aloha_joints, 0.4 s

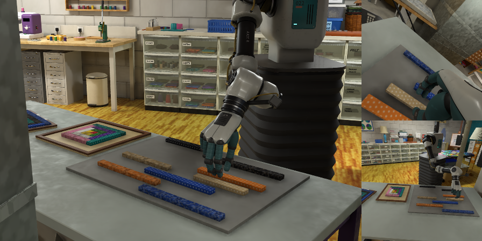R joints 31 11 72 -17 -75 45, 582 -395 896, 1 -2 -100, 67 -74 2, 26, tips 14 26 124, 24 67 126, 7 67 125, -10 41 66, -21 39 60. Torso joints 399. Base. Camera 1613 -640 1316, -95 13 -27, 14 99 0
[0.544, 0.191, 1.250, -0.299, -1.302, 0.780, 0.27, 0.014, 0.026, 0.124, 0.024, 0.067, 0.126, 0.007, 0.067, 0.125, -0.010, 0.041, 0.066, -0.021, 0.039, 0.060, 0.399, 0.000, 0.000, 0.000]

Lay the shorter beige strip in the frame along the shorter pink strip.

[0.544, 0.195, 1.222, -0.298, -1.275, 0.788, 0.27, 0.015, 0.026, 0.124, 0.024, 0.067, 0.126, 0.007, 0.068, 0.125, -0.010, 0.041, 0.066, -0.021, 0.039, 0.060, 0.399, 0.000, 0.000, 0.000]
